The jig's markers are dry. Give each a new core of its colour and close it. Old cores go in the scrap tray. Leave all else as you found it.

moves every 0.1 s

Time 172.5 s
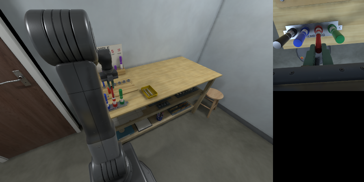C541 R454612387500600500590500543014e463511304

R501525499
R500532499
R499536499
R499535499
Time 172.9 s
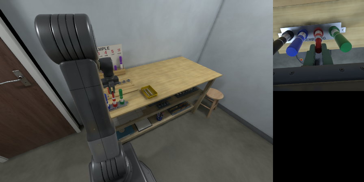C541 R454625386500600500590500543014e461513311

R500527499
R500518499
R500512499
R500510499
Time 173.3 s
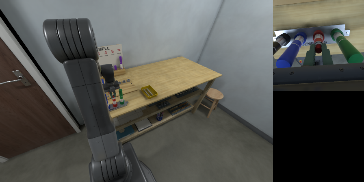C541 R454634387500600500590500543014e460516316

R500512499
R500514499
R500509499
R500502499
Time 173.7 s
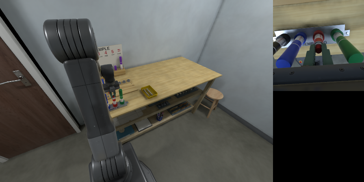C540 R454634387500600501590500543014e459516317

R500501499
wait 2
R500504499
R500507499
R500510499
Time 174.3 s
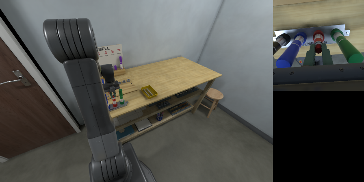C540 R454634387500600500590500543014e460516316

R500514499
R500517499
R500518499
R500511499
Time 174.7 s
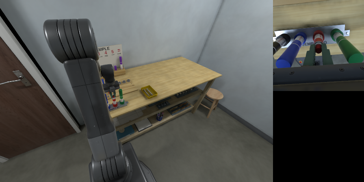C540 R454634387500600501590500543014e459516317

R500503499
R500501499
hold
hold
R500500499
